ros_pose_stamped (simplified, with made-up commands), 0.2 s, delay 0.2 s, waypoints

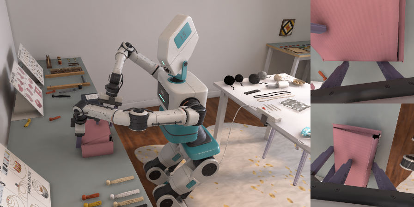R 472 -25 111, 29 21 -93, -96 0 -30, 66. L 621 16 56, 13 -37 -92, 6 93 -37, 88. Base. Camera 577 1277 907, -26 -85 -46, -96 27 4
right_pose: {position: {x: 0.4720, y: -0.0246, z: 0.1114}, orientation: {x: -0.706, y: 0.684, z: -0.031, w: 0.179}}
right_gripper: {position: 0.0664}
left_pose: {position: {x: 0.6205, y: 0.0160, z: 0.0562}, orientation: {x: 0.016, y: 0.979, z: -0.189, w: 0.068}}
left_gripper: {position: 0.0882}
base: {forward: 0.0000, left: 0.0000, turn_left: 0.000}

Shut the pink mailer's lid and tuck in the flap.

right_pose: {position: {x: 0.4690, y: -0.0242, z: 0.0973}, orientation: {x: -0.705, y: 0.701, z: 0.078, w: 0.073}}
right_gripper: {position: 0.0668}
left_pose: {position: {x: 0.6222, y: 0.0169, z: 0.0563}, orientation: {x: 0.013, y: 0.979, z: -0.189, w: 0.069}}
base: {forward: -0.0003, left: 0.0000, turn_left: 0.000}
